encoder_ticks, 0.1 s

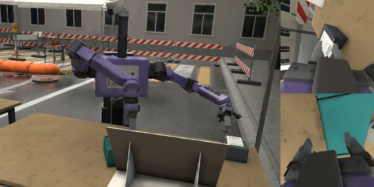R joints 122 9 52 93 -37 -71 -10, 486 -7 915, 3 0 -100, 100 8 3, 94. L joints 136 118 39 96 -42 -45 -134, 495 527 896, 83 -37 -42, -45 0 -89, 30. Torso joints 714. Base. Camera 1628 -219 1388, -94 21 -25, 20 98 6
3439,2149,2643,3106,1624,1239,1933,94,3593,3390,2496,3146,1565,1534,525,30,714,0,0,2048

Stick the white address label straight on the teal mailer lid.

3439,2150,2643,3108,1623,1239,1933,94,3738,3396,2419,2995,1671,1392,326,30,714,0,0,2048
